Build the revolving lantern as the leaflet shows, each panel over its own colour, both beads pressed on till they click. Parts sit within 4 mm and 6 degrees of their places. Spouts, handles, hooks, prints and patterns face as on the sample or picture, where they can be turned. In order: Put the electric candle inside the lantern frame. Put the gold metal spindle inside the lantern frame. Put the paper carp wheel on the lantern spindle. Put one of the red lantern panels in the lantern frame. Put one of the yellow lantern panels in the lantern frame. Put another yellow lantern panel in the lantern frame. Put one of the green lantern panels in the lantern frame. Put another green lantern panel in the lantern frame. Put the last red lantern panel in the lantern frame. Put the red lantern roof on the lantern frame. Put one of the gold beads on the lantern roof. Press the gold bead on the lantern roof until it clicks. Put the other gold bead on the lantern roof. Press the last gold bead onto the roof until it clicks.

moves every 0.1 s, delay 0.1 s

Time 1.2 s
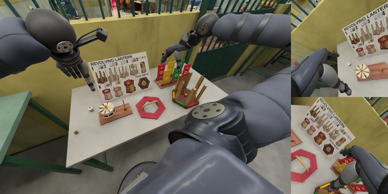C548 R539573376500600500434500575096t515488623i521606624m504606625r487607622l472604602e614520304 L444565333500600500566500425096t515512623i521394624m504394625r487393622l472396602e403528257

hold
Re503508502
Re506520506
Re508528508
Re507530509
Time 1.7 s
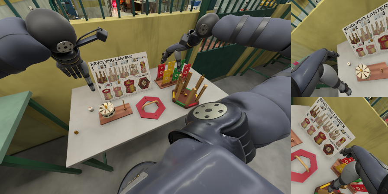C548 R539573376500600500434500575096t515488623i521606624m504606625r487607622l472604602e615524305 L444565333500600500566500425096t515512623i521394624m504394625r487393622l472396602e404528258

Re505528509
Re503526509
Re502526509
Re500523509
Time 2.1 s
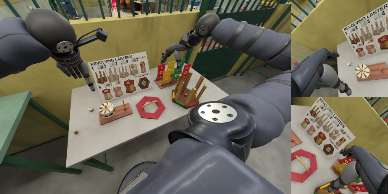C548 R539573376500600500434500575096t515488623i521606624m504606625r487607622l472604602e617536309 L444565333500600500566500425096t515512623i521394624m504394625r487393622l472396602e404528257

Re500523508
Re499522508
Re498517507
Re498516507
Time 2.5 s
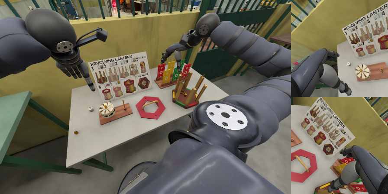C548 R539573376500600500434500575096t515488623i521606624m504606625r487607622l472604602e617546312 L444565333500600500566500425096t515512623i521394624m504394625r487393622l472396602e403528257

Re498517507
Re498515507
Re497515506 Le500501500
Re497515505
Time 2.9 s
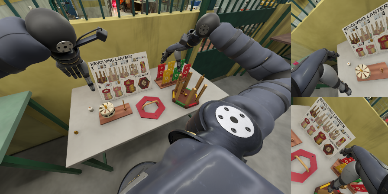C548 R539572376500600500434500575096t515488623i521606624m504606625r487607622l472604602e616552315 L444564333500600500566500425096t515512623i521394624m504394625r487393622l472396602e403528257

Re496512505
Re495512506
Re496511505
Re496513505
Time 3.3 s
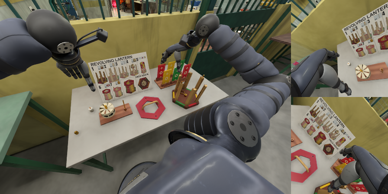C548 R539573376500600500434500575096t515488623i521606624m504606625r487607622l472604602e615559317 L444565333500600500566500425096t515512623i521394624m504394625r487393622l472396602e403529258

Re495513506
Re494514506
Re495512505
R500499499e496511504
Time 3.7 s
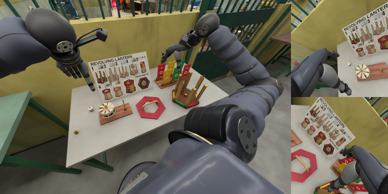C548 R539573376500600500434500575096t515488623i521606624m504606625r487607622l472604602e613564319 L444565333500600500566500425096t515512623i521394624m504394625r487393622l472396602e404529257

Re497509503
hold
R500500500
hold
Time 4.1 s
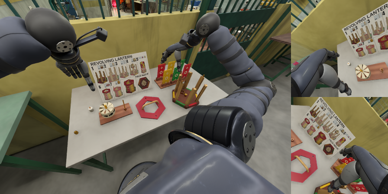C548 R539573376500600500434500575096t515488623i521606624m504606625r487607622l472604602e611567321 L444564333500600500566500425096t515512623i521394624m504394625r487393622l472396602e404528257

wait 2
Rr500497501
Ri501500500m501500500r500476499l501488505
Ri502500500m502500500r501442481l505457504
Rr502439455l507437481
Ri502500500r502461450l505449457
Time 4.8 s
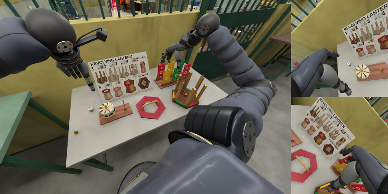C548 R539573376500600500434500575096t515488623i522605624m505606625r487564614l475576609e611567321 L444564333500600500566500425096t515512623i521394624m504394625r487393622l472396602e404528257

Rr502488466l503476457
hold
Rl500501491
R497500500t500505501i500491501m500494500r500501495l500501495 L498500498
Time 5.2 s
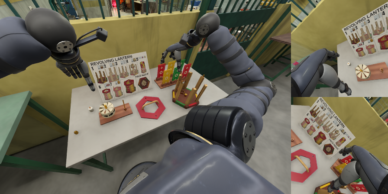C548 R539573376500600500434500575096t515488623i524605624m506606625r490540570l479538563e611567321 L444564333500600500566500425096t515512623i521394624m504394625r487393622l472396602e404528257

R490500498500501500500t500512501i500485501m500488500r500501496 L492500492
R479500496499503500500i500486500m500488500 L483500485
R464499493498506499500t500513500i500489500m500488500 L472501475
R451499491497507499500t500513500i500488500m500488500 L463502467
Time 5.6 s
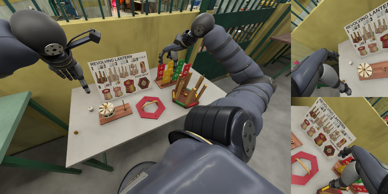C548 R533573375500600499436501577078t515499624i524590625m506595625r490540566l478539559e610565323 L439564328500600500566500425096t515512623i521394624m504394625r487393622l472396602e400529254

R446499491497507500500t500514500i500488500m501488500 L458502463e469504456
R446500491497508500500t500512500i500495500m501488500 L458501462
R447500490497508500500t500504500i500496500m500495500 L459501462
R447500491497508501500t500503500m500496500e461460527 L459501463
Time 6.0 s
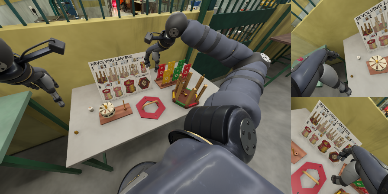C548 R510573371501600494445506584051t515514624i524579625m507580625r490540566l478539559e601549335 L422565313500600500566500425096t515512623i521394624m504394625r487393622l472396602e387532236

R446500491497508501500t500504500i500496500r500500499e457460524 L459501463
R446499491497508501500t500499500i500499500m500499500e453463521 L459502463
R446500490497508501500t500505500i500497500m500497500e449468518 L459502463
R447501491497508501500t500499500i500501500m500499500 L461501465
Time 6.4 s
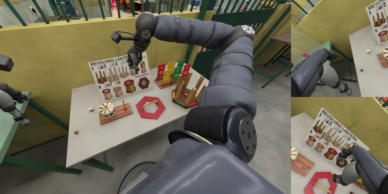C548 R487573367499599489456509589046t515516624i524576625m506578625r490540566l478539559e582533346 L404566297500600500566500425096t515512623i521394624m504394625r487393622l472396602e379537214

R448506491497508501500 L466501469
R448511491497509501500t500499500r500500501 L473501475
R450517492497509501500 L482500484
R453522493497509502500e448495504 L489500491
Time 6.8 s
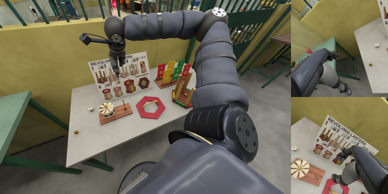C548 R464576363497599485467513594046t515516624i524577625m506577625r490540566l478539559e558523352 L391566284500600500566500425096t515512623i521394624m504394625r487393622l472396602e378541195

R456528493497508502500e451500502
R459533493497508502500 L500500499
R461537494498508502500
R463539494498508501500
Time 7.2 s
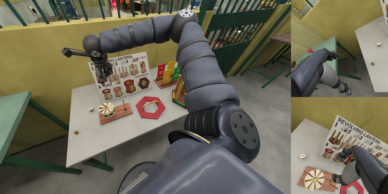C548 R445589359493598481479517596046t515516624i524577625m506577625r490540566l478539559e536524353 L389567283500600500566500425096t515512623i521394624m504394625r487393622l472396602e378542191

R464539493497508501500
R464539494497509502500e458518493
R464539494498509502500e460521491
R465539494498508502500e460525489
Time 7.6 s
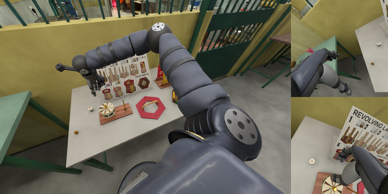C548 R429606357489597478491521597046t515516624i524577625m506577625r490540566l478539559e517532351 L389567283500600500566500425096t515512623i521394624m504394625r487393622l472396602e378542191

R465539493498508502500
R466537494498508502500
R470532495498507502500
R476525496499505502500
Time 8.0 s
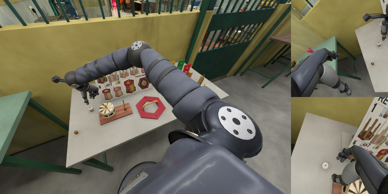C548 R414622354484596476502525597046t515516624i524577625m506577625r490540566l478539559e500544346 L389567283500600500566500425096t515512623i521394624m504394625r487393622l472396602e378542191

R485517497499503501500
R492510498500502501500
hold
R499501500
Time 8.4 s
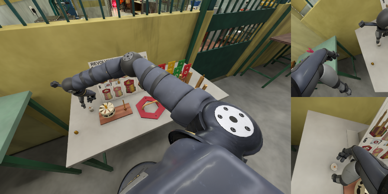C548 R407629353481595476506526596046t515516624i524577625m506577625r490540566l478539559e492551341 L389567283500600500566500425096t515512623i521394624m504394625r487393622l472396602e378542191

hold
hold
R501505500
R501512500
R501519500
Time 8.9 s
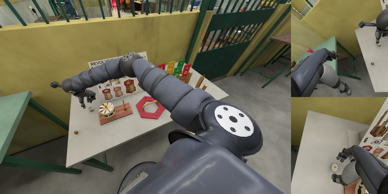C548 R407630353481595476506526597046t515516624i524577625m506577625r490540566l478539559e492552341 L389567283500600500566500425096t515512623i521394624m504394625r487393622l472396602e378542191

R501522500e496511497
R501521500e497510497
R500517500e497509497 L500500500e500498498
R500512500500501500500
